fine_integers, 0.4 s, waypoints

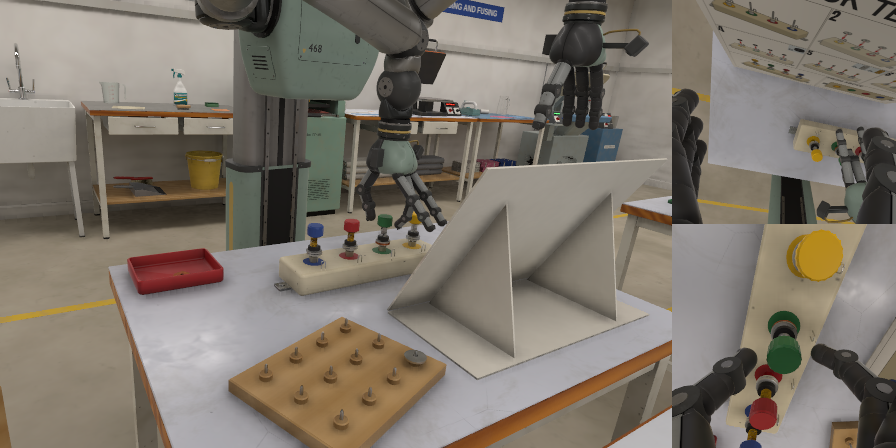R 409 -80 109, 0 0 -100, 98 20 0, 44, tips 0 -31 145, 23 104 128, 0 30 147, -23 104 128. L 620 94 312, 0 0 -100, 0 -100 0, 126, tips 0 76 145, 23 -74 147, 0 -74 147, -23 -74 147. Base. Camera 982 -713 357, -71 63 -30, 65 76 7
40891,-7962,10893,-19817,-24335,-51,4362,0,-3142,14483,2303,10353,12827,0,2989,14665,-2303,10353,12827,62039,9436,31231,-31401,0,35,12610,0,7575,14486,2303,-7409,14653,0,-7409,14653,-2303,-7409,14653,0,0,0

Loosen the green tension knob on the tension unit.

40868,-7952,10910,-19806,-24332,-50,1904,0,-1842,14483,2303,10379,12855,0,1789,14665,-2303,10379,12855,62029,9449,31217,-31401,2,22,12610,0,7576,14485,2303,-7409,14653,0,-7409,14653,-2303,-7409,14653,2,4,1
